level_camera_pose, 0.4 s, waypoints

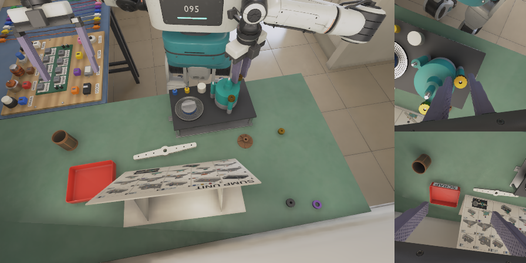R -377 448 419, 10 88 -47, 98 0 21, 128. L 133 599 519, 0 100 0, 78 0 62, 32. Base. Camera 1572, -3 90 44, 100 3 0
R406612355510588453598500521128 L533650380500600500578500562032 B500500500

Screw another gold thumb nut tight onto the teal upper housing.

L533650380500600500504500600032
